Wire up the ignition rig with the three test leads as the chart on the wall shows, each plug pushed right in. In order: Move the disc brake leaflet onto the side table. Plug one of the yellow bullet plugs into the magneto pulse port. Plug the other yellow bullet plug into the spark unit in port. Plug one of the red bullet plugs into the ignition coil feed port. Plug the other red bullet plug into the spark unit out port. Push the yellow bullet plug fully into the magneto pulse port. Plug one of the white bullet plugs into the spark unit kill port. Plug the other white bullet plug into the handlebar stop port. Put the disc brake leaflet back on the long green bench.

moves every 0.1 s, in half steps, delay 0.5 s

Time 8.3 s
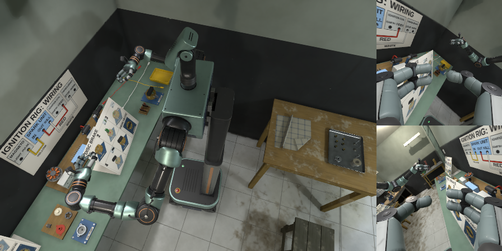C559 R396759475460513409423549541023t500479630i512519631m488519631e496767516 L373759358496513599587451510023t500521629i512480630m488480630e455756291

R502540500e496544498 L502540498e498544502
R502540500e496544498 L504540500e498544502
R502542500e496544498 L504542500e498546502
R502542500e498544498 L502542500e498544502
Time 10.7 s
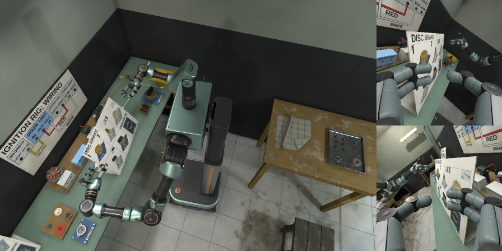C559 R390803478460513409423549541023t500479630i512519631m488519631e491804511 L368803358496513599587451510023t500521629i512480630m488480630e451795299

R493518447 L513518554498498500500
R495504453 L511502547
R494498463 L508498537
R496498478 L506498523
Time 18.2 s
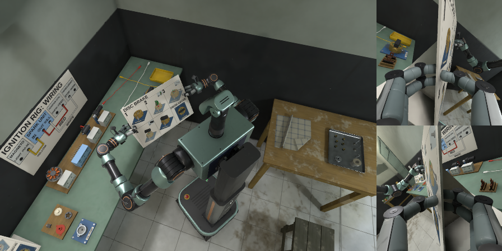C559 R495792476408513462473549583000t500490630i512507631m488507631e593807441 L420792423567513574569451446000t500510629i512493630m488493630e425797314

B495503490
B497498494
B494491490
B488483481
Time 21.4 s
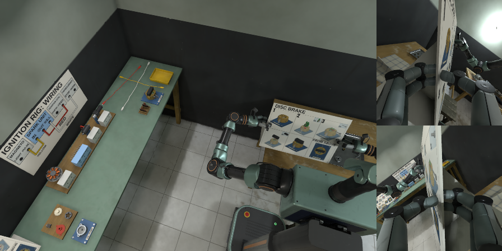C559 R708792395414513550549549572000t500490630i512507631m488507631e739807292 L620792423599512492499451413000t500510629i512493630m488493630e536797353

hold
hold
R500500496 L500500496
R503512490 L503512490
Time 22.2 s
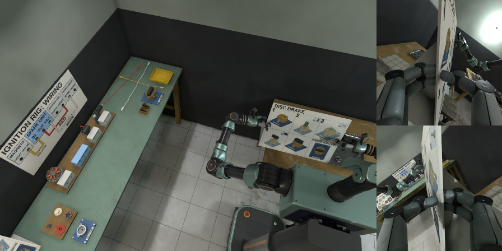C559 R708792395414513550549549572000t500490630i512507631m488507631e739807292 L620792422599512492499451413000t500510629i512493630m488493630e536797352

R521602456 L526600462502502502500
R521604456500502498500 L526604462
R518602458500504498500 L524602464t500490494
R518600460 L524600464500502502500
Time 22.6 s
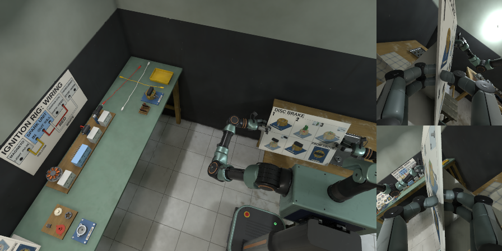C559 R711806389415513551550549571000t500490630i512507631m488507631e738808285 L623806418599512491498451413000t500510629i512493630m488493630e540802348

R516596461 L522596466
R511576471500502500500 L517576476
R506556482 L512558483
R501538492500502498500 L505538492
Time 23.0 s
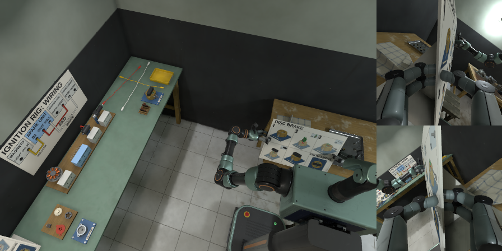C559 R715825382416513552551549571000t500490630i512507631m488507631e736809277 L628825411599513490498451413000t500510629i512493630m488493630e549810340

R496526498t500510494i500489493 L500526496
R496514502 L500514500
R496508502 L500508500
R498502502 L500502500
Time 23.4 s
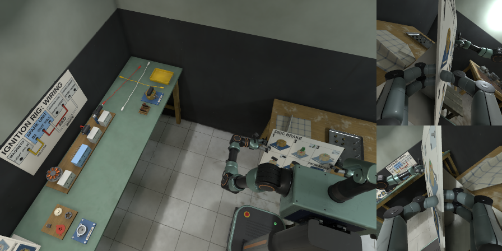C559 R718843375416512553552549570000t500490630i512507631m488507631e733810277 L632842406599513489497451413000t500510629i512493630m488493630e557814337

hold
hold
R498498500500500500500t500505497i500495497m500495497 L500500498500500500500t500495497i500505497m500505497
Rt500499500i500499500m500499500 L498500498t500500501i500501500m500501500
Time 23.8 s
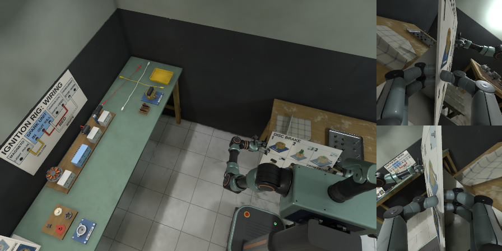C559 R718847375416513553552549570000t500490630i512507631m488507631e732811278 L632847406599513489497451413000t500510629i512493630m488493630e559815338

R500498500t500498500i500501500m500501500 L496500500t500502500i500499500m500499500
R502496498t500497500i500503500m500503500 L492500499t500503500i500497500m500497500
R511496493t500496500i500504500m500504500 L484498502t500504500i500496500m500496500
R521494488t500493500i500509500m500509500 L473496507t500508500i500491500m500491500
R536492485t500492500i500511500m500511500 L461490512t500508500i500490500m500490500
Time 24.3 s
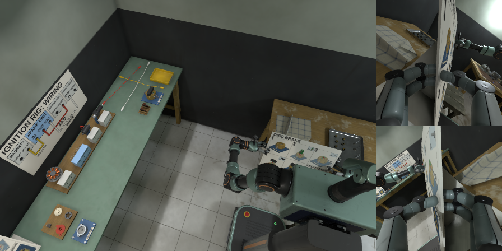C559 R718847375416513553552549570000t500490630i512507631m488507631e732811279 L632847406599513489496451413000t500510629i512493630m488493630e560815338

R548482485 L452482517
R545456488t500497500i500505500m500505500 L458458520
R537428496 L470428519
R526400501 L480400518
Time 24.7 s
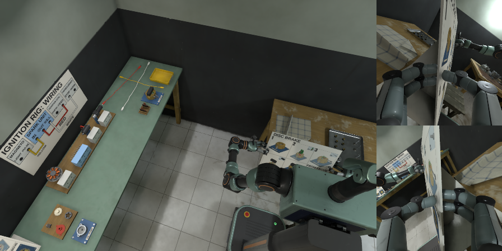C559 R721847374416513553552549570009t500485630i512511631m488511631e733810278 L629847406599513489497451413009t500515629i512489631m488489631e558814339

R519384506500500500500 L488384517
R513384509502498498500 L494384518502500500500
R513392515505492492500 L496392518506502503500
R506418523512482479500 L502418516511502511500
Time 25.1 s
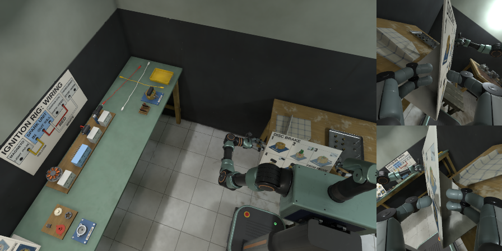C559 R730839372416513553552549570023t500479630i512519631m488519631e740806276 L621839411598513489497451413023t500521629i512481631m488481631e550810341

R501442530522470464500 L509440515518502518500
R492468535529460453500 L513468513526502525500
R490482539532454445500 L517482512531504529500
R488488539534450441500 L517488510533504531500
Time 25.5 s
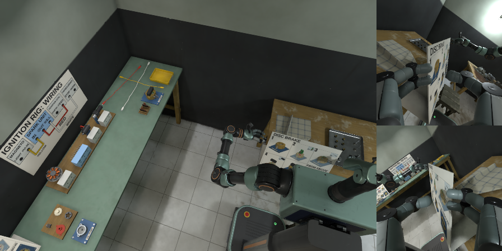C559 R734814375415516550552545573024t500479630i512519631m488520631e751797272 L619814415598516489497454411023t500521629i512481631m488481631e541804345

R486488539534450439500 L519486510533504533500
R484486539539450436500 L519486510533504533500
R484486537543452434500 L519488510533504533500
R484486535551454431500 L517488508533502533500
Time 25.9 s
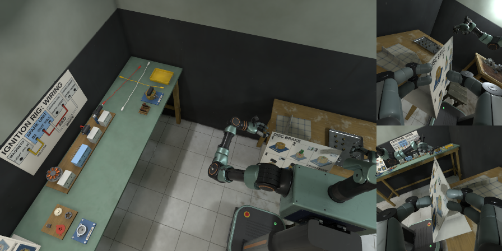C559 R732808383413538530537511592024t500479630i512519631m488520631e751797290 L622808418593536491502471404023t500521629i512481631m488481631e539800349

R482488534560454426500 L519488508533504533500
R483488532560456422500 L519488508533504533500
R483490532556458421500 L521488508533504533500
R484490535550460423500 L521488510535504534500
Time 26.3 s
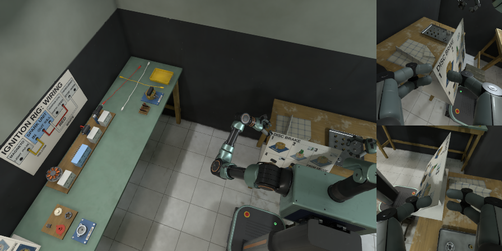C559 R730807390426566517504478598024t500479630i512519631m488520631e745797310 L625807421583556499504492400023t500521629i512481631m488481631e544802354

R485494533539464428500 L519490510533504533500
R484494535527464430500 L519490510533502533500
R484492535515462435500 L519490510533502533500
R486492535502460442500 L519490508533502533500
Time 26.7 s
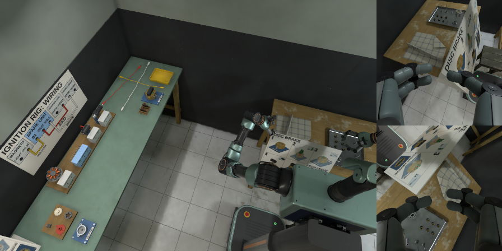C559 R727805398462587532454452575024t500479630i512519631m488520631e733802317 L629805423567573513500517401023t500521629i512481631m488481631e558807358

R489494533493462451500 L517490508529502531500
R491496525494470463500 L516494506522502524500
R495496514498480476500 L510496503515502516500
R497496506501488486500 L502498500509500509500
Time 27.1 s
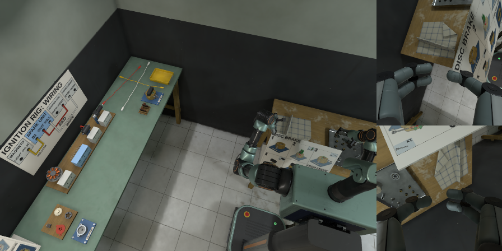C559 R725804406495589545417471548024t500479630i512519631m488520631e710807325 L633804426550582530491539408023t500521629i512481631m488481631e581811357

R498498500 L498496498
hold
hold
hold
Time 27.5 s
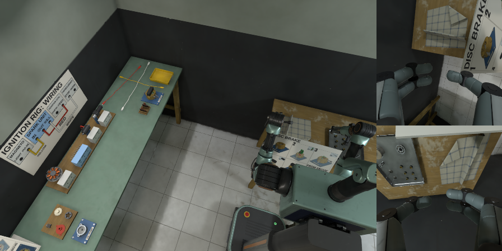C559 R723803411510590543404497529024t500479630i512520631m488520631e696804331 L636803428536583542482551416023t500521629i512481631m488481631e601812351

B502504504
B507510511
B512518519
B517526527
B521533535
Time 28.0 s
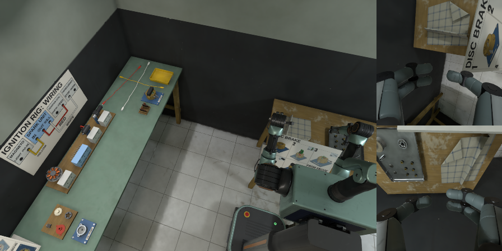C559 R723803411511589544404499527024t500479630i512520631m488520631e695805331 L636802428535583544481552417023t500521629i512481631m488481631e603812350

B525540542
B528545548
B531551553
L496500498 B532554557
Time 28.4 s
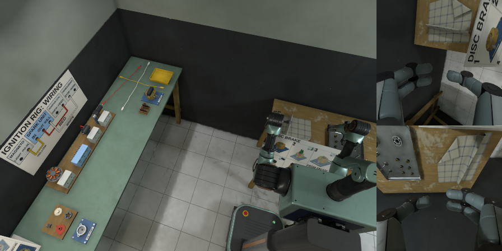C559 R716803419509589544403498523024t500479630i512519631m488520631e688805340 L628802432533583545484552416023t500521629i512481631m488481631e595812354

B535559562
B537562565
B537563566
B537564567
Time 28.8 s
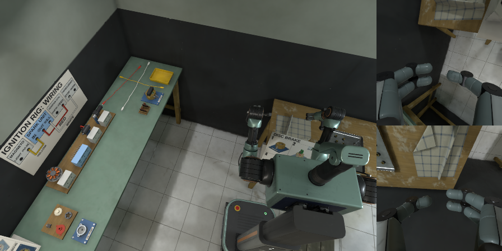C559 R679803447503589545400499509024t500479630i512520631m488520631e666805363 L590802448526583549497552415023t500521629i512481631m488481631e572812365

B537562566
B536560564
B535559563
B533555558
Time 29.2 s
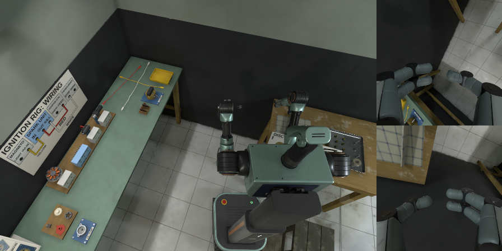C559 R636803471495589545400498493024t500479630i512520631m488520631e631805389 L548802458518583553510552415023t500521629i512481631m488481631e539812373

B531551554
B527545547
B524539542
B521532535
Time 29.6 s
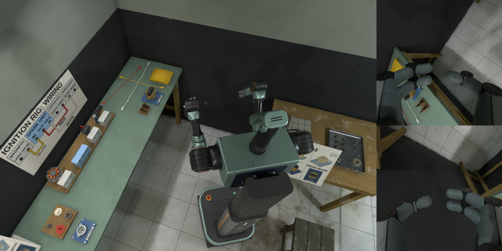C559 R580803490487589543403499474024t500479630i512520631m488520631e592805408 L496802460508583555526552419023t500521629i512481631m488481631e504812375

B517525527
B512518519
B506511511
B503503505
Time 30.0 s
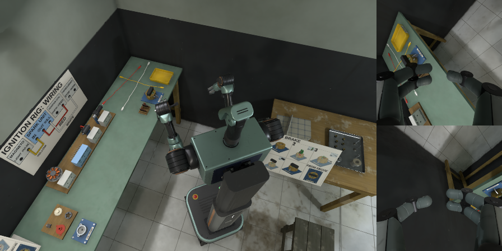C559 R528803497481589540409499458024t500479630i512520631m488520631e559805418 L450803454499583556540552424023t500521629i512481631m488481631e477812373

B505497505
B510493509
B517489515
B524486521
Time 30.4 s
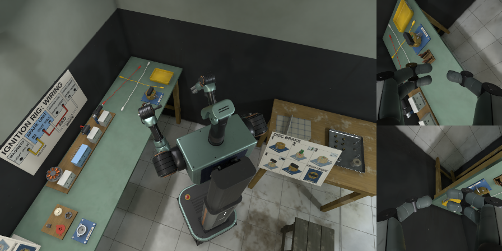C559 R509804498478589539412499453024t500479630i512520631m488520631e545805421 L434803450495583556544552427023t500521629i512481631m488481631e466812370

B531482527
B537479532
B542475537
B546473541
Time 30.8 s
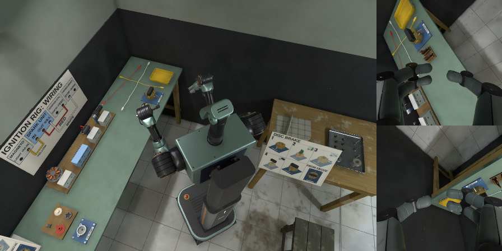C559 R508803500477589539413499451024t500479630i512520631m488520631e543805426 L434802450494583556545552428023t500521629i512481631m488481631e466812373

B551470545
B555469549
B557467551
B562465555
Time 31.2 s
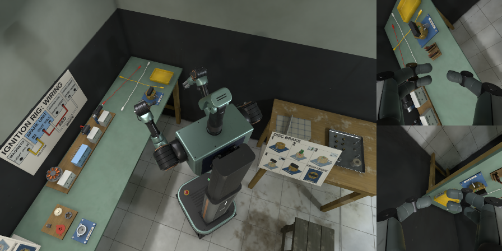C559 R495803514474589537417499444024t500479630i512520631m488520631e537804443 L426803458489583555551552432023t500521629i512481631m488481631e464812384

B564464556
B565464557
B566463558
B566463558
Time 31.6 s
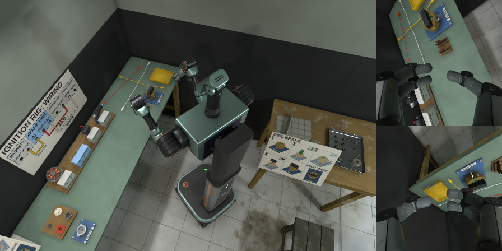C559 R472803535469589532427499432024t500479630i512520631m488520631e525805469 L411802469481583553561552440023t500521629i512481631m488481631e461812400

B565463557
B563465555
B560467553
B557468550
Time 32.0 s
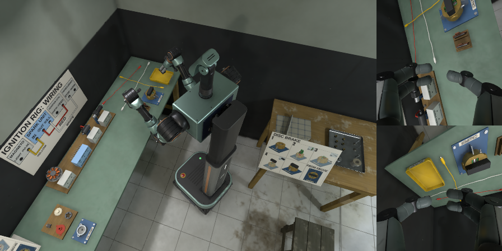C559 R446803551464589527437499422024t500479630i512520631m488520631e506805497 L396802478474583549569552450023t500521629i512481631m488481631e454812419

B554469548
B550471545
B545474541
B540477535
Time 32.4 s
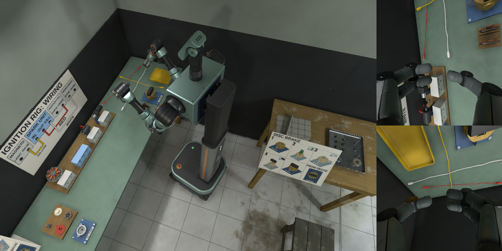C559 R415804566460589521451499413024t500479630i512520631m488520631e483805521 L377802485466583544576552462023t500521629i512481631m488481631e444812435

B534480530
B528483526
B522486520
B516490514
